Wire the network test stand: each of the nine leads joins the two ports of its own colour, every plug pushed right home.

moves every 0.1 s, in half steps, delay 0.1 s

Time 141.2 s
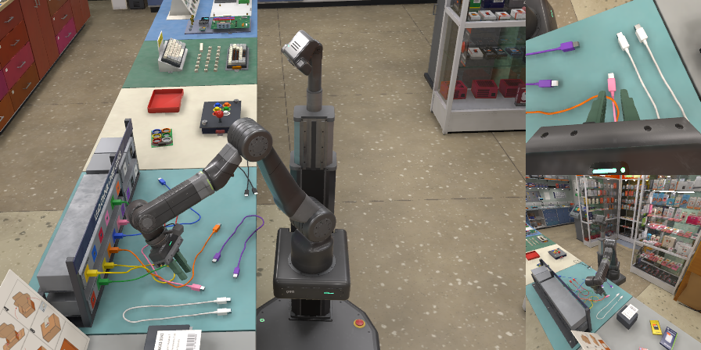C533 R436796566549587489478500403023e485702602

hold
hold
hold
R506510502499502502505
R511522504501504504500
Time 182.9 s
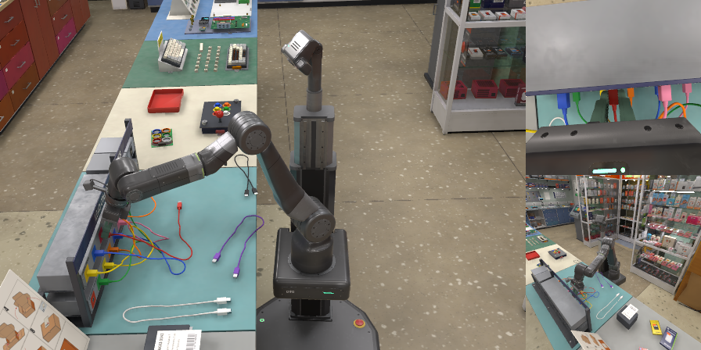C533 R374772588460592500499500600015e485700610

hold
hold
hold
hold
hold
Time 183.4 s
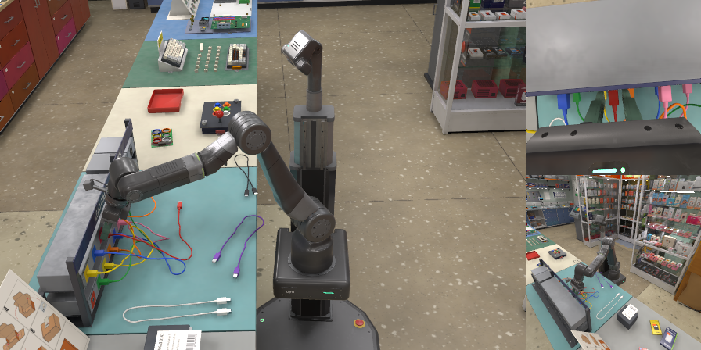C533 R374772588459591500499500600028e485700610

R513482500
R522466503500502500500
R536452512499512502500
R545452525501524504500
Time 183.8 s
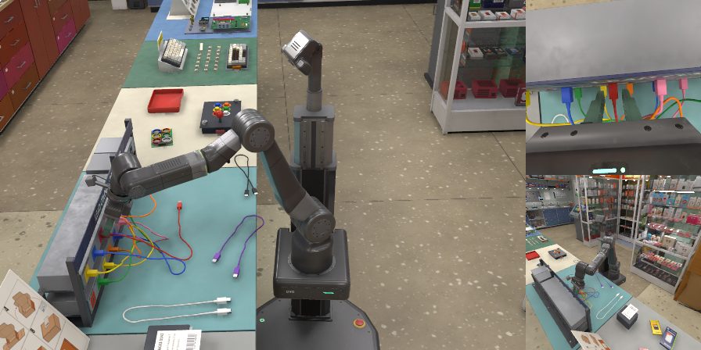C533 R378767588459591501502500600028e490698611

R550468546502532507500
R549490564502536507500
R545506575502536507500
R542512579502538507500
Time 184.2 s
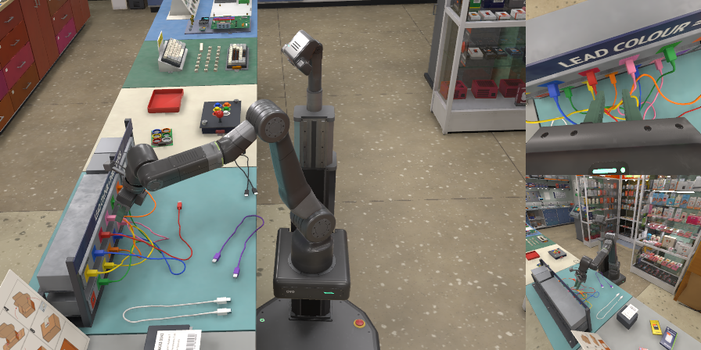C533 R388763601456589512527500596028e501693616

R542514579504538508500
R543516577504538508500
R543516577504538508500
R541516576504538506500
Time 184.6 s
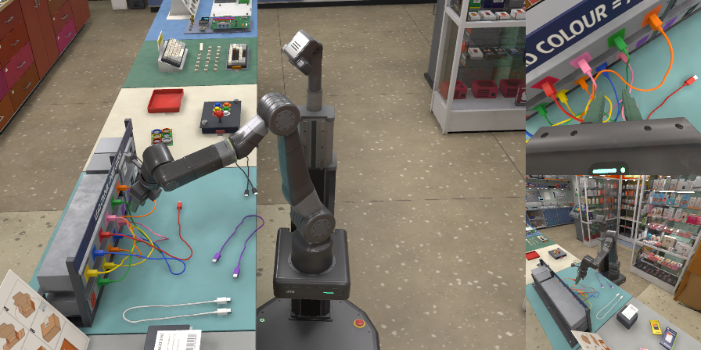C533 R396767617457586527553500585028e507690621

R541516576506536506500
R540516578506538506500
R543516577506538506500
R543516577507538504500
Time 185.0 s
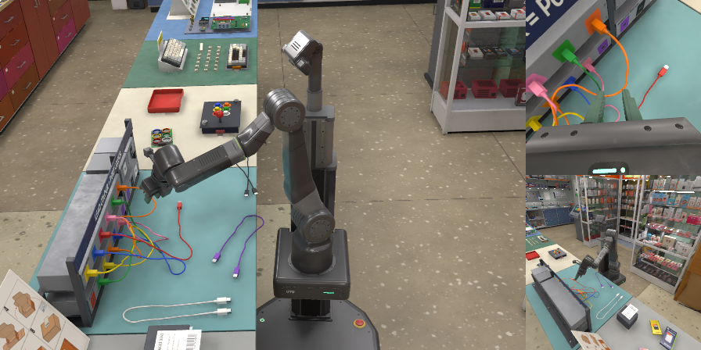C533 R404770634462583541574500567028e511689624

R541516576507538504500
R539518575507538504500
R537526575507538504500
R534534572508538502500
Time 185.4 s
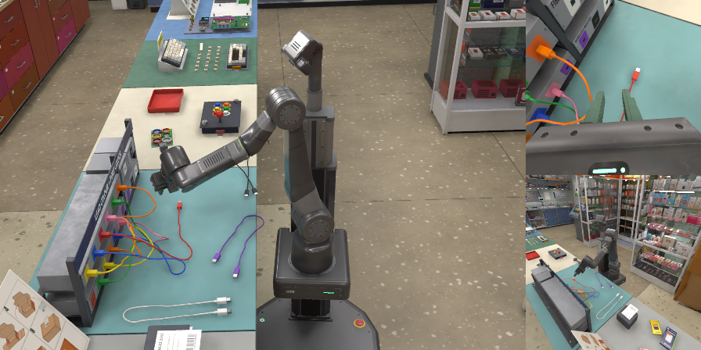C533 R412775650473580554590500544028e510689626

R525548565508536502500
R518560556508536502500
R511566545508536502500
R504566535508532501500
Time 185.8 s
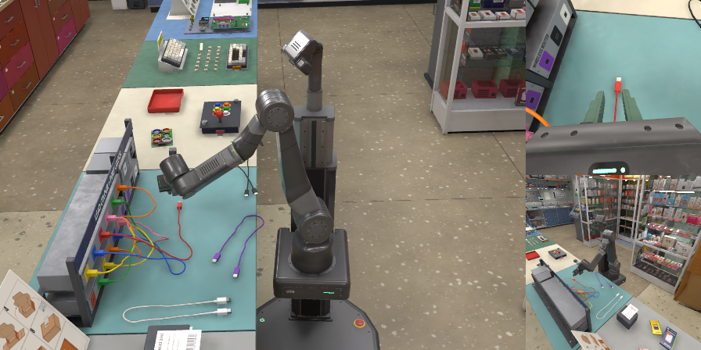C533 R416787662488576563598500519028e499692626

R501554523506524500500
R501540515504516501500
R502520507
R501506503
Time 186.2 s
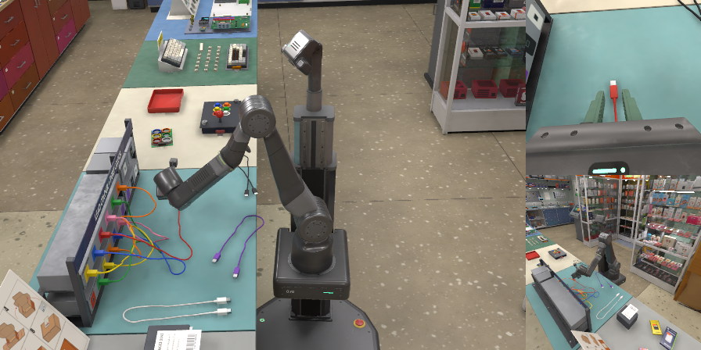C533 R416796666496574567600500506028e490696625

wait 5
R501498498
hold
hold
hold
R503512505
